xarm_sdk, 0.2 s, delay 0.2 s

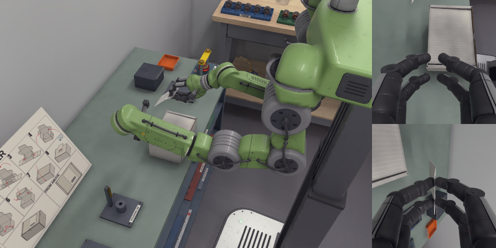R 529 -100 1033, 81 7 -58, 57 5 82, 0, tips 18 -5 146, 18 9 146, -18 8 146, -18 -6 145. L 522 118 1017, 7 -62 -78, -99 -11 0, 10, tips 19 13 147, 18 -13 146, -18 -13 147, -18 13 147. Base. Camera 56 866 1921, 28 -65 -70, -91 -42 2
right.set_servo_cartesian([529.2, -100.4, 1032.7, 125.1, 0.2, 95.2])
right.set_gripper_position(0)
right.move_thumb(18.3, -4.7, 145.7)
right.move_index(18.4, 8.9, 145.6)
right.move_middle(-18.4, 7.8, 146.1)
right.move_ring(-18.4, -5.9, 145.3)
left.set_servo_cartesian([522.3, 118.2, 1017.4, -179.9, -38.4, -83.9])
left.set_gripper_position(70)
left.move_thumb(18.6, 13.4, 146.8)
left.move_index(18.4, -12.9, 146.5)
left.move_middle(-18.4, -13.4, 146.6)
left.move_ring(-18.4, 12.9, 146.6)
base.move(0.0, 0.0, 0.0)

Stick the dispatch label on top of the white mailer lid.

right.set_servo_cartesian([479.5, -32.7, 1029.0, 125.2, 0.2, 95.7])
right.move_thumb(18.3, -2.7, 144.8)
right.move_index(18.4, 6.0, 144.4)
right.move_middle(-18.4, 4.6, 144.9)
right.move_ring(-18.4, -4.0, 144.6)
left.set_servo_cartesian([523.1, 117.6, 1017.1, -179.9, -38.3, -83.9])
left.set_gripper_position(71)
left.move_thumb(18.6, 14.1, 146.7)
left.move_index(18.4, -13.2, 146.6)
left.move_middle(-18.4, -13.7, 146.7)
left.move_ring(-18.4, 13.2, 146.7)
base.move(0.1, 0.1, 0.0)
